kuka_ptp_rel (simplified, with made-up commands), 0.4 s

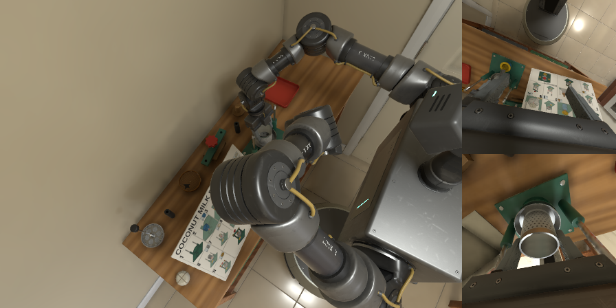R joints 95 14 -117 81 -68 23 -10, 522 -142 974, -25 5 -97, -21 -98 0, 65. L joints 139 2 -107 128 -47 30 -134, 325 25 1206, 0 0 -100, -10 100 0, 110. Torso joints 838. Base. Camera 256 344 1993, 30 -30 -91, -86 -50 -11

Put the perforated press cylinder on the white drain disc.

R: PTP_REL {A1 -0.23, A2 -0.14, A3 -0.07, A4 -0.22, A5 0.08, A6 -0.08, A7 -0.02}
R: GRIP(79.5)
L: PTP_REL {A1 -0.01, A2 -0.01, A3 -0.02, A4 -0.05, A5 -0.01, A6 0.02, A7 -0.05}
